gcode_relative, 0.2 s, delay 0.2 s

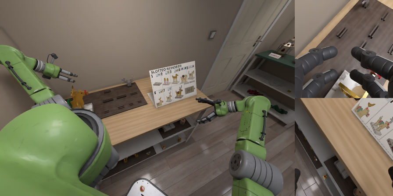R 624 -12 141, -9 78 -62, 89 34 29, 126, tips 18 -74 147, 18 74 147, -18 74 147, -18 -74 147. L 317 750 287, 64 -1 -77, 3 -100 4, 17, tips 19 17 146, 18 -17 146, -18 -16 146, -18 17 147. Base. Head 33 45. Camera 102 46 664, 59 38 -71, 54 -84 0

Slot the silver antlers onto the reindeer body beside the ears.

T2 G91 G1 X6.7 Y6.7 Z-7.1 A0.3 B-0.8 C-1.5 S17.6
